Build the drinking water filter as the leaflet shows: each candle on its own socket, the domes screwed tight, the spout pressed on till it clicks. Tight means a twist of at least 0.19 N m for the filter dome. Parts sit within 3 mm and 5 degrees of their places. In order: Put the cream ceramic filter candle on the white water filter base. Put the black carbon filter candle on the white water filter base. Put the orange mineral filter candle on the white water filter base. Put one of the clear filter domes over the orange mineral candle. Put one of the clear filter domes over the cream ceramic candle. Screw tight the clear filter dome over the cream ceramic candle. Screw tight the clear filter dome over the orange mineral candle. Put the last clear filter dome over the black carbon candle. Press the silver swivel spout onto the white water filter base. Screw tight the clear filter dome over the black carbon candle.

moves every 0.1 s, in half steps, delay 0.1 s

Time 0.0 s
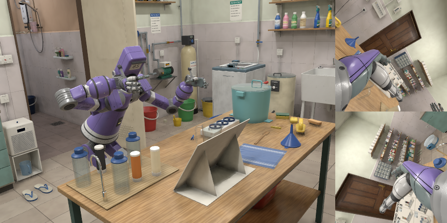C516 R466564616593483467470518406096t515488623i521606624m504606625r487607622e366584626 L540591726461493408408495539096t515512623i521394624m504394625r487393622e499651811

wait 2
Li501500500r500511501
Li502500500m501500500r500542494
Li502500500m502500500r502563467
Lr503551448
Lr503523456
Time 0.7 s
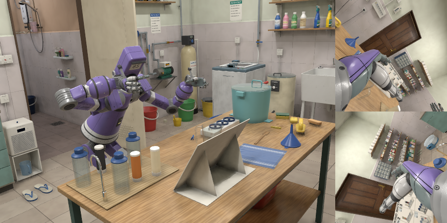C516 R466564616593483467470518406096t515488623i521606624m504606625r487607622e366584626 L540591726461493408408495539096t515512623i523395624m505394625r488437613e499651811

hold
Lr500500492
hold
hold
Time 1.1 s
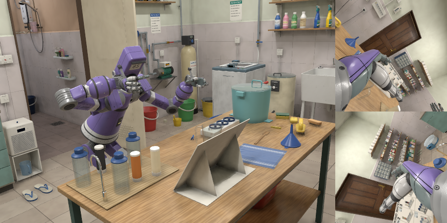C516 R466564616593483467470519406096t515488623i521606624m504606625r487607622e366584626 L540591726461493408408495539096t515512623i523394624m506394625r490460569e499651811

Ri501500500r500489501
Ri502500500m501500500r500458494
Ri502500500m502500500r502437467
Rr503449447
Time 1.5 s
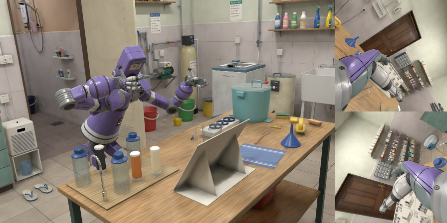C516 R466564616593483467470519406096t515488623i522605624m504606625r487590622e366585626 L540591726461493408408495539096t515512623i523394624m506394625r490460567e499651811

Rr502478457
Rr501496479
Rr500499493
Rr500500495
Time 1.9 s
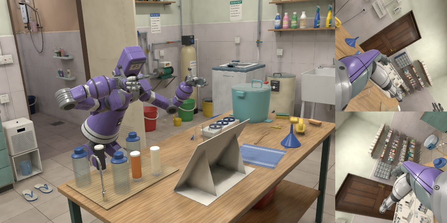C516 R466564616593483467470519406096t515488623i523606624m506606625r490540571e366584626 L540591726461493408408495539096t515512623i523394624m506394625r490460567e499651811

R500496500 L500496500
R499484502e499484502 L499484502e499482504
R497468501e496468502 L499468502e497464508
R497454501498500499500e494454505 L499454502e498452506
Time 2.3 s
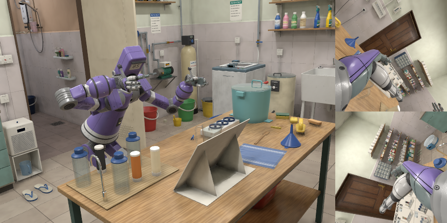C516 R466562616593483467470519406096t515488623i523606624m506606625r490540566e366583626 L540589726461492408408495539096t515512623i523394624m506394625r490460567e499650811

R497446501e494444508 L498444499e502446504
R499446502e494442508 L498444499498500499500e503446502
R499450502e495446507 L499450502e499450502
R500454500e495448507 L499458502e496454502
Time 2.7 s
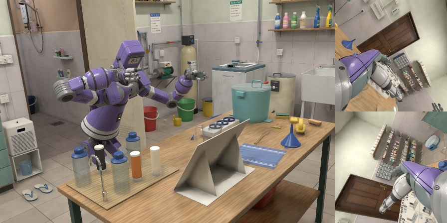C516 R466551616593482467470518406096t515488623i523606624m506606625r490540566e364572628 L540578726461492408408496539096t515512623i523394624m506394625r490460567e499639812

R500458500e495450507 L500460500e497456501
R499460502e495452507 L500458500e497456501
R499460502e495452504 L500458500e496456499
R500458500e497448505 L500458500501500498500e496454499
